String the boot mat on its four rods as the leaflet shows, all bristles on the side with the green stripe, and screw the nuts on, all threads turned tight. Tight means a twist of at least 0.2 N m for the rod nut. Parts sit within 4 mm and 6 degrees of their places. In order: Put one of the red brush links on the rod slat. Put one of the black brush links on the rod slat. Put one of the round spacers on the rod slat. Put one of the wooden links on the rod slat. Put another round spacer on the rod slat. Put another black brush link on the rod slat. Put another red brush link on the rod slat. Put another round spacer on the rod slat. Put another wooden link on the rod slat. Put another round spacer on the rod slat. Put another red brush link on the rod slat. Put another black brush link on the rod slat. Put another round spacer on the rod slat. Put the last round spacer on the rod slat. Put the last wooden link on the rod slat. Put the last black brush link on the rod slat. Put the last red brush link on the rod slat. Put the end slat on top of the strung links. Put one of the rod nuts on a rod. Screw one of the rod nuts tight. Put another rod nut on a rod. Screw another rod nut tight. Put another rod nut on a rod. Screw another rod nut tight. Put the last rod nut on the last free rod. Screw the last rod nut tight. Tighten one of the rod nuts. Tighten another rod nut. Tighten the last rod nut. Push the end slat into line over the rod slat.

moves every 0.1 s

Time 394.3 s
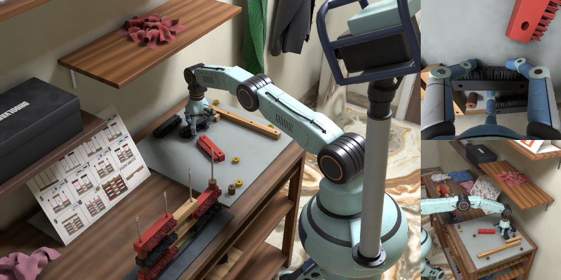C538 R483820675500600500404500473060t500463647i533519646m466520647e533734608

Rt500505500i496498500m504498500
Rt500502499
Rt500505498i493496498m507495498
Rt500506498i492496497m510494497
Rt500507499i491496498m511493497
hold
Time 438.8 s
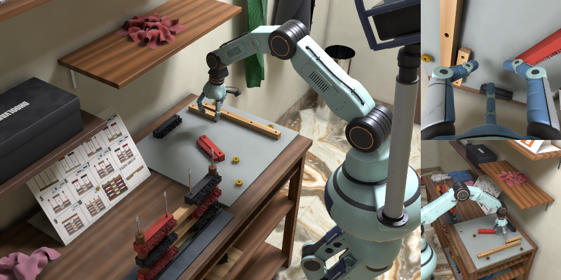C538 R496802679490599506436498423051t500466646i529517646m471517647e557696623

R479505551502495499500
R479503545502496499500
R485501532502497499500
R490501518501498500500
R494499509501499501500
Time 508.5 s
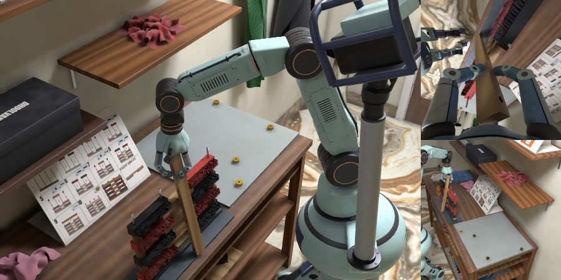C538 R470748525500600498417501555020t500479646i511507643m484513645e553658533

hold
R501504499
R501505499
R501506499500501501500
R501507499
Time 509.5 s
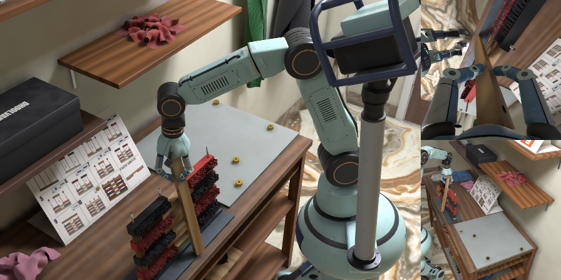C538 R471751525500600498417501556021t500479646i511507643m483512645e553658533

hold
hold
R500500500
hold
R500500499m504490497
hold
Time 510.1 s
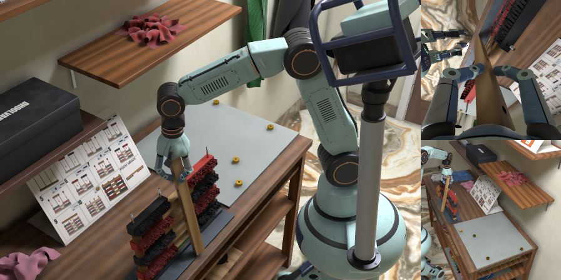C538 R471751525500600498417501556021t500478646i511507643m483512646e552658533

hold
hold
R501498500
R501496500
hold
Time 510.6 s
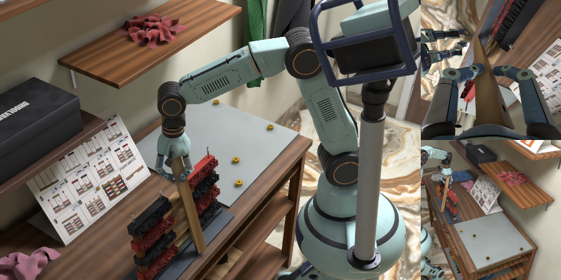C538 R471750525499600498417501556022t500478646i511507643m482511646e553658533

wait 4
R500499500
hold
hold
Rt500510496i498499499m507491495
Rt500512495i495497497m510489493
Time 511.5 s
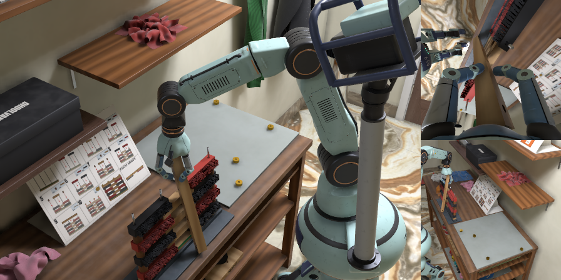C538 R471750525499600498417501556021t500478646i511506642m481510646e553658533

Rm511488493
Rt500513495i495497498m512488493
Ri497499499
hold
hold
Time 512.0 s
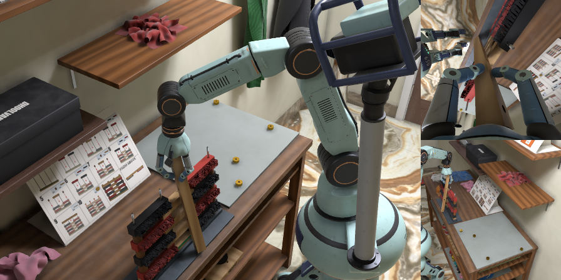C538 R471750525500600498417501556018t500478646i508505641m482511646e553658533

R501498499
R503497499501500501500
R505494498501500502500
R507492497501500503500
R509491496502500503500i498498499
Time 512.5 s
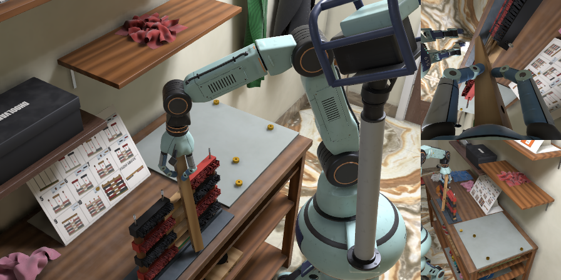C538 R473748524497600499417498556018t500479646i508505641m482511646e557656533

R511491495502500503500
R513492493503500504500
R514493493503500505500
R515494493503500506500
R516494493502500506500
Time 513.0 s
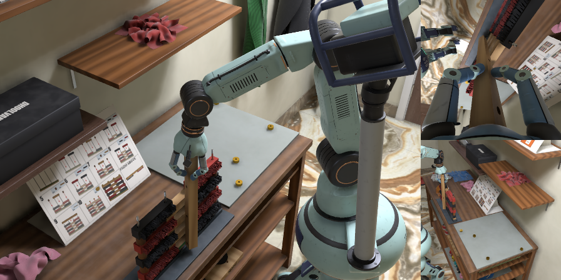C538 R480744521488599504418487556018t500479647i508504641m482511646e568653534

R515494493502500505500
R514494493503500504500
R510495495502500503500
R506497497501500502500
R503499499
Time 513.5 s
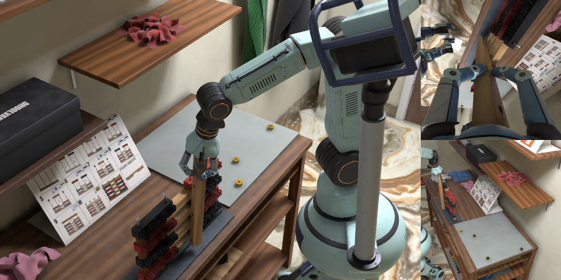C538 R486741518480598508419479555018t500479647i508504641m482511646e578651535

hold
hold
hold
hold
hold
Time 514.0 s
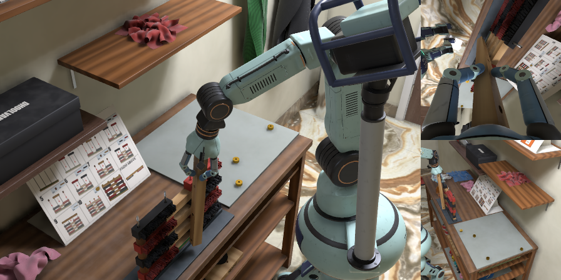C538 R486741518480598508419479555018t500479647i508504641m482511646e578651535

hold
hold
R501499501499500499500
R502499503498499498500
R505499507498499498500
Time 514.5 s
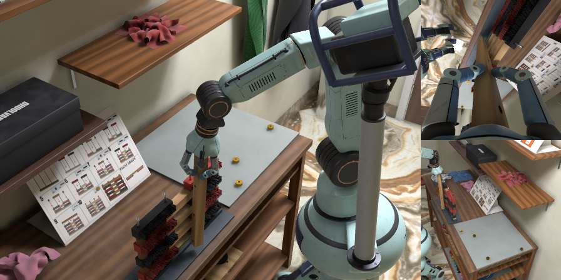C538 R487741519482598506418481555018t500479647i508504641m482511646e578651535

R508499510499499498500
R512500515499499498500
R515500519
R517499522500499500500
R518499524501498500500
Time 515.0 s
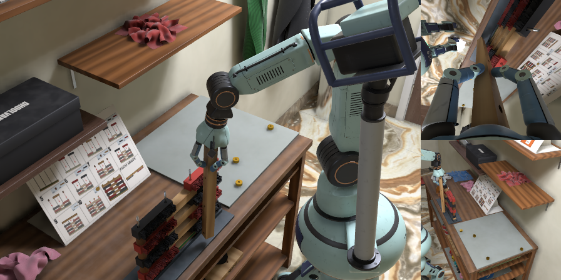C538 R494741528483598504417484553018t500479647i508504641m482511646e585650537

R518499525501498499500
R519500525500498499500
R519500524500498500500
R518499524501498500500
R518499524501498500500i497498498
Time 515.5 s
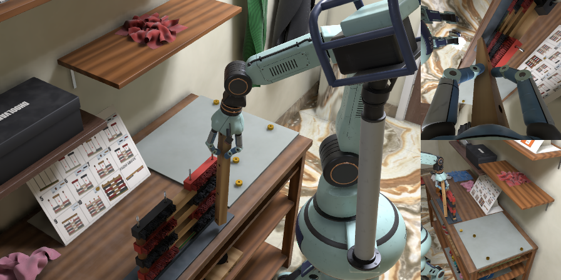C538 R504741542483599504415484550018t500479647i508504641m482511646e596651535

R518500524501498500500
R518499525500498500500
R518499525500498499500
R515500525501498499500
R510500525501497500500
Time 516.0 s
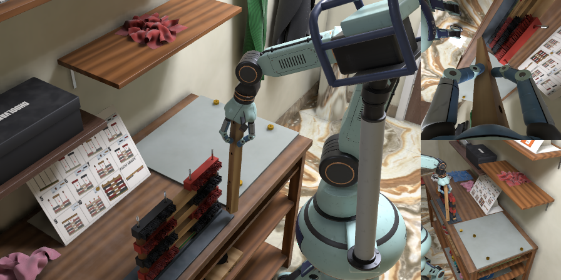C538 R513741555483599503413484547018t500479647i508504641m482511646e602651528

R505499527501496500500
R501499528501496500500
R494500528501496499500
R489500527501495499500
R485499525500495500500
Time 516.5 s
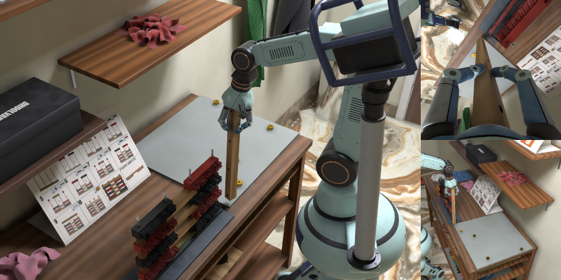C538 R511741571483599501409484538018t500479647i508504641m482511646e593651527

R482499523500496500500
R479499521501496500500
R477500519501496500500
R476500519501497501500
R476499519500497501500
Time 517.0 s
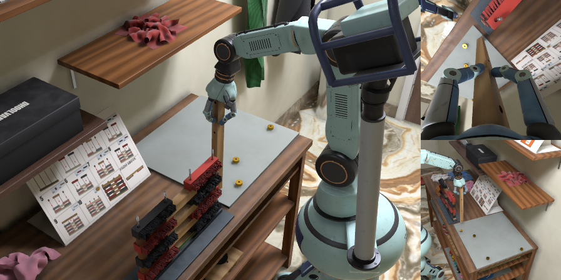C538 R499741582483599500406484531018t500479647i508504641m482511646e579651535

R476499519500496500500
R477500519501496500500
R478500518501497501500
R479501517500497501500
R481502515
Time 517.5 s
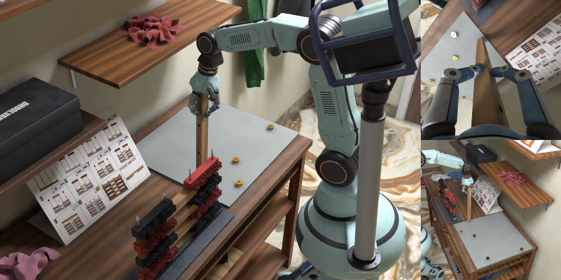C538 R486742592483599499405484525018t500479647i508504641m482511646e566654544

R483503513500499500500
R485504511
R487504510501499501500
R488504510
R488504509500499500500
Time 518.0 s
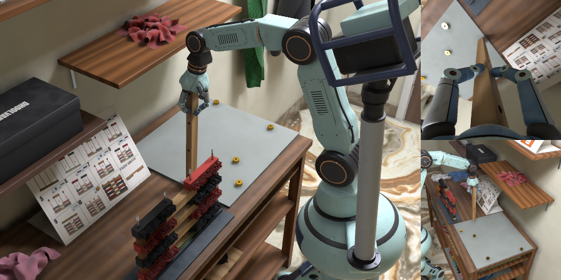C538 R478744598483599499404484524018t500479647i508504641m482511646e558657550

R489504508
R492503506
R495502504
R497500502
hold
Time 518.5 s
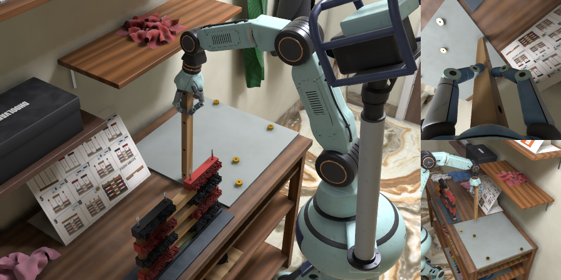C538 R475746601483599499404484523018t500479647i508504641m482511646e554660553

hold
hold
hold
hold
hold
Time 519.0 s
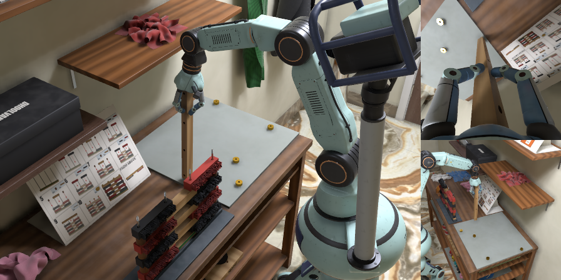C538 R475746601483599499404484523018t500479647i508504641m482511646e554660553

R499501501
R499502501501500499500
R498504501
R498505501502499499500t499513494i498498498
R498504501502499499500
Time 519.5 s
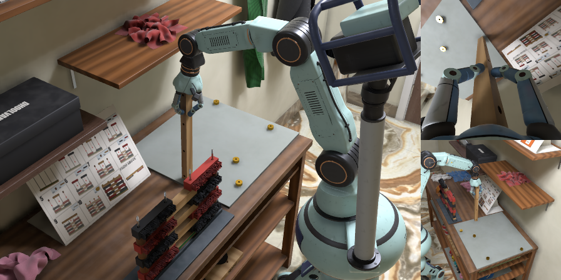C538 R474748601484599500404485522018t500479647i508504641m482511646e552660553

R499503501501500499500
hold
hold
hold
hold
R500501500
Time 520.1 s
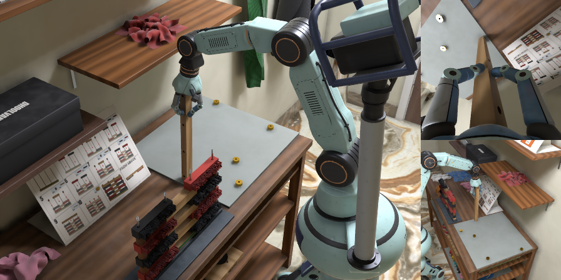C538 R474749601485599501404485522018t500479646i508504641m482511646e552661553

hold
R500501500
R500501499
R500502499
R500501500
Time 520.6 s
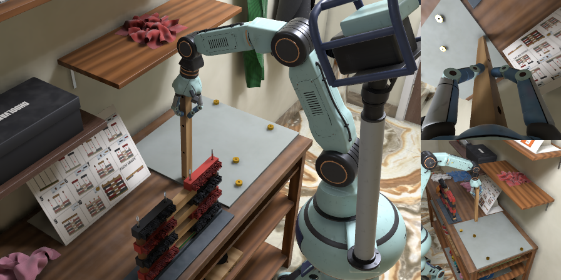C538 R474750601485599501404485522018t500479646i508504641m482511646e552661554

R500499500
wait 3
Rt499512495i498499499m511487493
hold
hold
R502500503
R505500506498500502500
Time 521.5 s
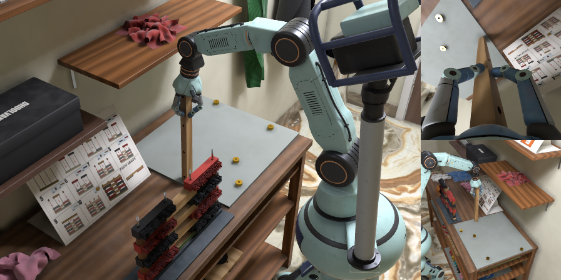C538 R474750602485599501404485522018t500479646i508504641m482511646e552661554

R509500510496500503500
R513500514495500504500
R515501517494500505500
R516501518494500506500
R517501519493500506500
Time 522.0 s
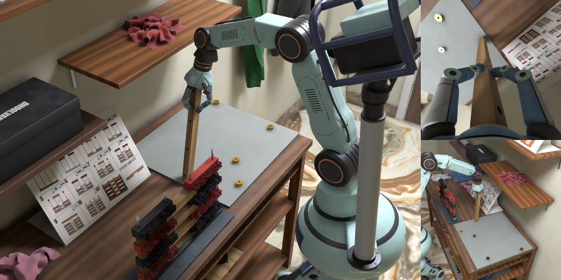C538 R482750610476596490405479524018t500479646i508504641m482511646e555660558

R517502519493500506500
R516502519494500506500
R517502519494500506500
R517503519493500506500
R516504519493500506500
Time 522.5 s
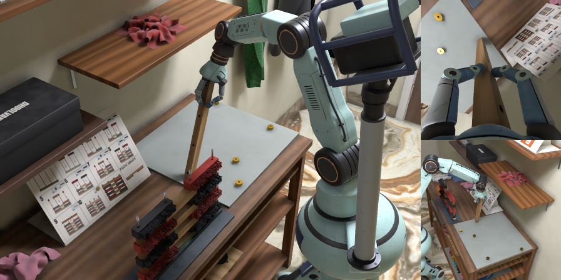C538 R490751620465591477408471528018t500479646i508504641m482511646e557662565

R516505518493500507500
R516505518494500506500
R514505516494500505500
R511505512495500504500
R507504507497500503500
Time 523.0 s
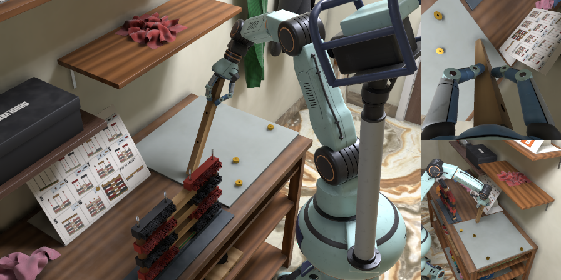C538 R498754628456584468412465531018t500479646i508504641m482511646e559666575

R503502503
hold
hold
hold
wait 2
R502501502499500501500
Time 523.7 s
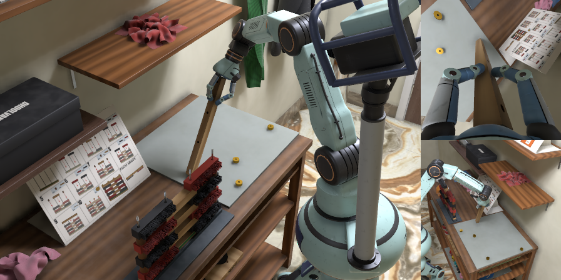C538 R498754629455583467412465532018t500479646i508504641m482511646e559666576

R505503505
R510506511497500503500
R514510516496500504500
R518513520495500504500
R519515521494500505500
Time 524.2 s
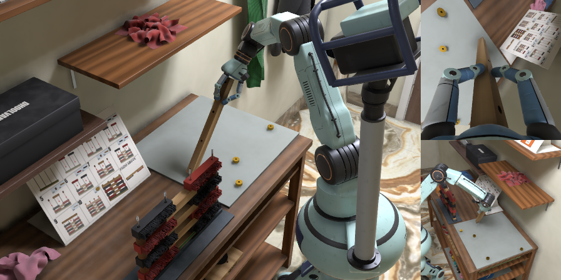C538 R505759636450578461414462534018t500479646i508504641m482511646e560671584

R519517521495500505500
R519519521495501504500
R518520520495501504500
R518522519496500504500
R517523518497500503500
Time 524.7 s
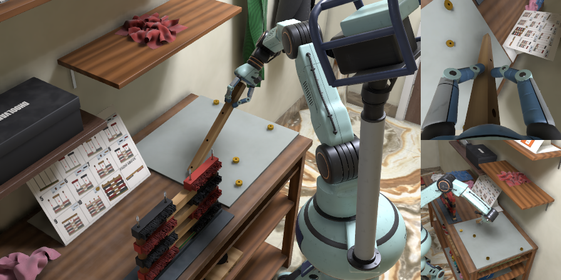C538 R515770647444569455418458538018t500479646i508504641m482511646e564682599

R516524518496500503500
R515525517496501503500
R514526516497501503500
R513526514497500503500t499513495i499500500m510487494
R512528513497500503500
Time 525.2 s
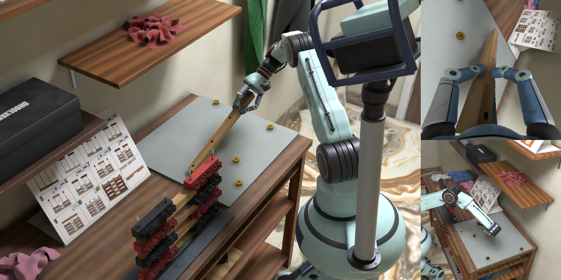C538 R523784656440562450420457542017t500479646i507504640m482511646e568697612

R511529512498501502500
R511529511498501502500
R509530510497500502500
R508532510497500502500
R507531508498501502500
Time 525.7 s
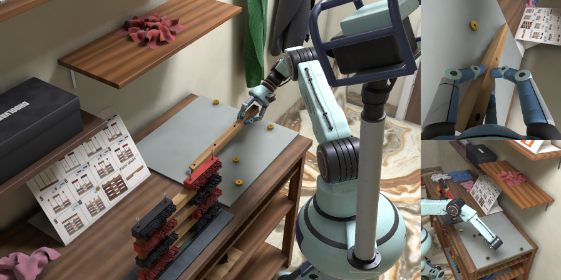C538 R528801662437557447422456545017t500480646i507504640m481511647e572715622

R506530506498501502500
R505527505
R503523504499500501500t499511495i501501500
R502518503499500501500
R501513502
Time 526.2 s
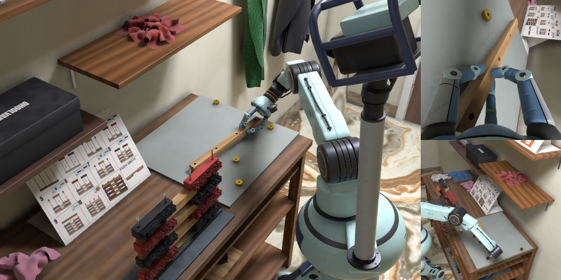C538 R530813664436554446424455546018t500480646i507505640m481511647e574730626

R501508501500501500500i498499499m513488492
R501504500
R500502500
Rt499511494i501501501m512486492
R500500500
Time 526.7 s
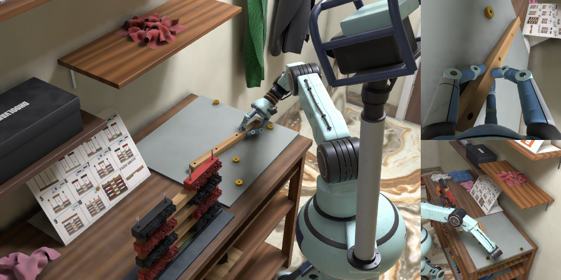C538 R530815664435554446424455547017t500480646i507505640m481512646e575733626

Rt499511495m512486493
hold
R500501500t499511496i498498499m513488493
R500502500
R500503500
R500503500t499512495i501500501m513486492
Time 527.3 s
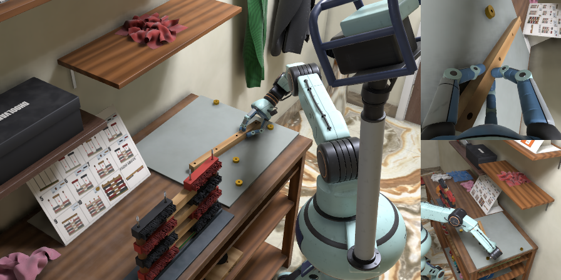C538 R530816664435554446424455547018t500480646i507505641m481512646e575733626

R500502500
R500502500500500501500
R500502500t499511495m512487493
R500503500t499511495i499500499
R500503500
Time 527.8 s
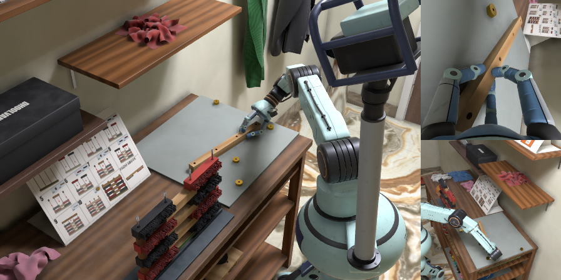C538 R530818664435553446424455547018t500480646i508505642m481512646e575735626

R500500500
hold
Rt499510495i497498498m513488492
Rt499510495i500499500m512487492
hold
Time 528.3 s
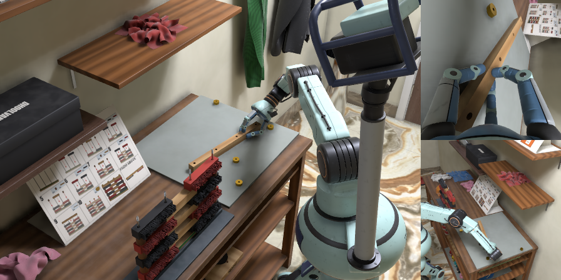C538 R530818664435553446424455547018t500480646i508505641m482512646e575735626

hold
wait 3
Rt500505498i499500500m506493497
Rt500501500i499500500m501500500
Rt500498500i502501500m498501500
Rt500496500i504502501m497502500
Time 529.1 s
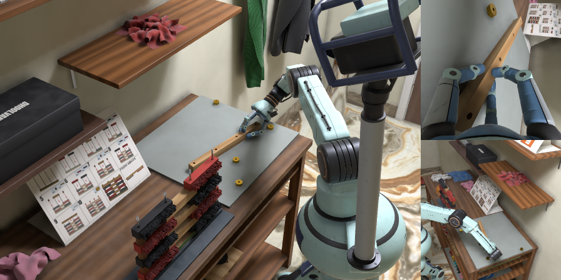C538 R530818664435553446424455547020t500479646i508505641m480513647e575735626

Rt500492500i510505502m494502499
Rt500492500i512507504m494502500
Rt500495500i511506503m496501500
Rt500499500i508505503m499500500
R500499500i505503502
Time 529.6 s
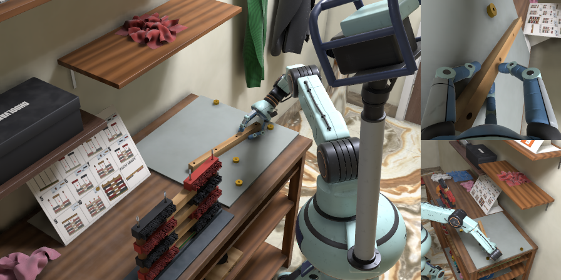C538 R530818664435553446424455547039t500471646i521512645m475515646e575735626

R500498500
hold
Ri501501500
hold
hold
R500493500i501500500
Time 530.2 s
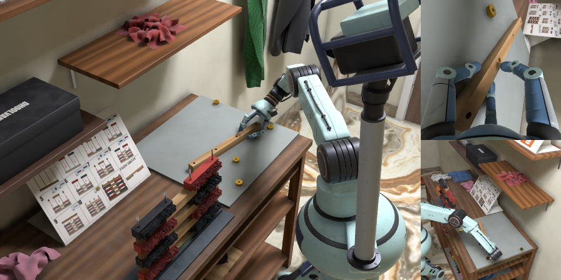C538 R530817664435553446424455547041t500471646i525514646m475515646e575734626

R499486500500500499500
R497478497501501495500
R493474494503502490500t500495500i505503500m496502500
R488476489506505483500
R483482485508508477500
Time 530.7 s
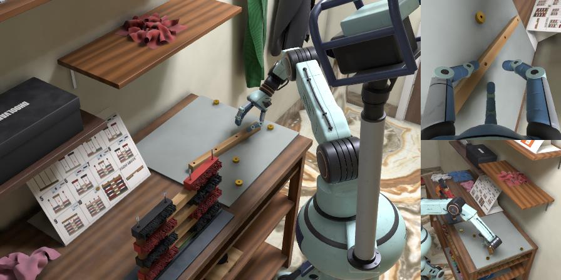C538 R526806661443568454420467549050t500467646i529517646m472516646e570715621

R479489482510509473500
R476494481512511470500
R476498480514513471500
R477500480515513472500
R479501482515512475500
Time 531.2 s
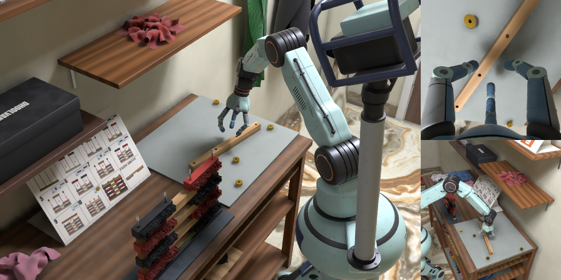C538 R515804651482597484423496563052t500466646i530517646m471517646e553689600

R481501485514511479500
R486501489510509486500
R491501494506506492500
R496501497503503496500
hold
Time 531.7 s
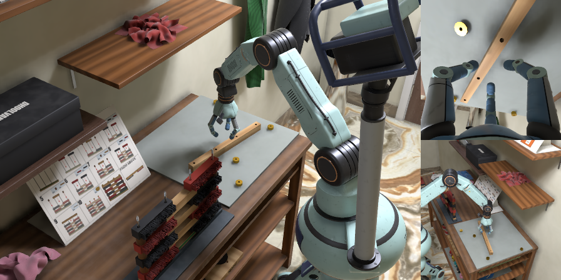C538 R510805647500600500430500571052t500466646i530517646m471517646e543685590

hold
hold
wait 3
R501504501
R501509501
R500517501
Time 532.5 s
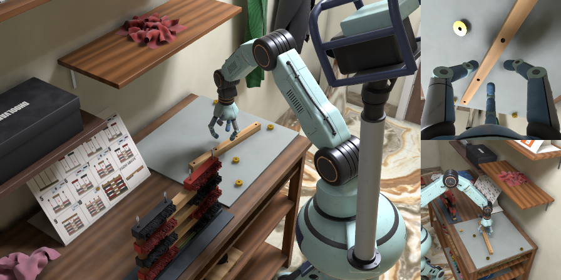C538 R510808648500600499430500571052t500466646i530517646m471517646e543686591

R500522501
R500523501501500500500
R501521501
R501515500
R500509500
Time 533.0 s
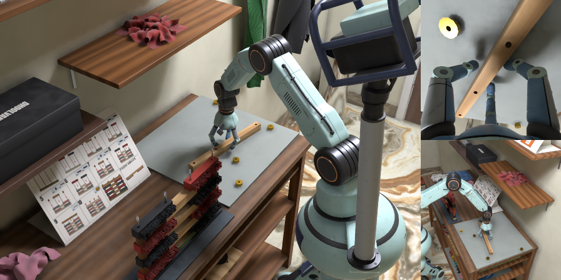C538 R511818648500600500430500571052t500466646i530517646m471517646e541692595

hold
hold
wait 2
Rt500511500i490494500m510494500
hold
Rt500507500i493496500m506496500
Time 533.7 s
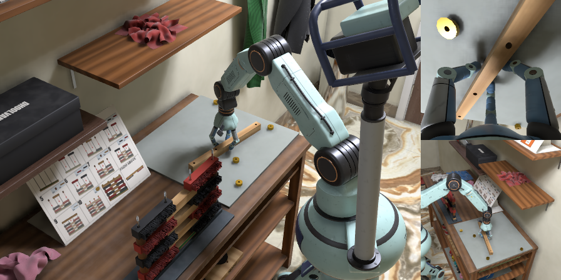C538 R510819648500600500430500571043t500471646i526515647m474515647e540693595

Rt500502499i496498498m504498498
Rt500505497i494496496m506495496
Rt500507497i493495496m508494496
Rt500509497i494495498
Ri497495499m504495498
Rm502495499
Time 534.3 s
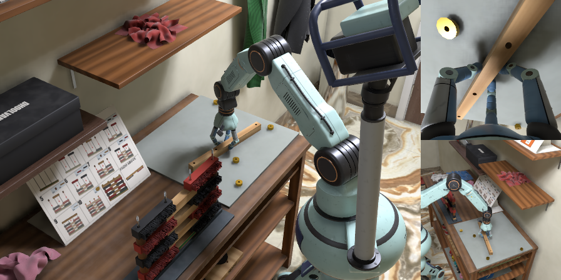C538 R510819648500600500430500571030t500474646i518512645m482512645e540693595

Ri499494499m502494499
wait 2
R500493500
R500484499t500508497i499494499m501493499
R498471494500499500500
R496459487
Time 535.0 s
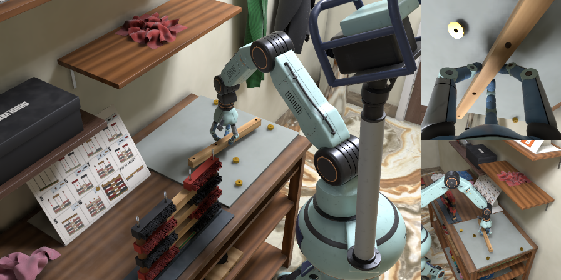C538 R510810646500600500429500571030t500474646i518511645m482511645e542688592

R493454477500499499500
R490453469500499499500i500494499m500494498
R487455462499498500500
R486457458499498500500
R485460457499498500500
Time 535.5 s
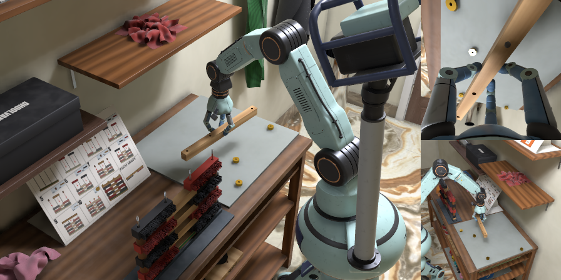C538 R504785627500600501427500569030t500473646i519511645m482511645e546671574

R484462456499498500500
R484463454499498500500
R485465453499498500500
R485467452499498500500
R485467451
